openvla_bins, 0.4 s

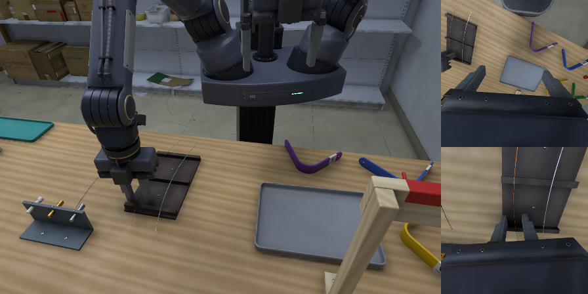R -182 107 615, 4 78 62, 100 1 -8, 28. L 108 -160 515, 4 78 62, 100 -8 4, 110. Base. Camera 483, -4 -78 -62

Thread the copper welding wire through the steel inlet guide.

128 128 127 128 128 128 0 128 128 128 128 128 128 255 128 128 128
